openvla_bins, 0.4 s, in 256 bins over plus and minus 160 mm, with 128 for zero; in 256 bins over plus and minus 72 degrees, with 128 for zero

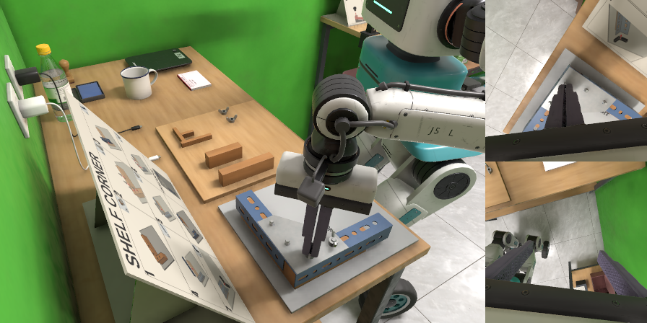R 90 -573 1115, 0 78 63, -11 -62 78, 128. L 112 138 569, 0 78 63, -95 -19 24, 3. Base. Camera 548, 0 -78 -63

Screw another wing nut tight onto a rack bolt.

128 128 128 128 128 128 255 128 128 128 128 199 185 0 128 128 128
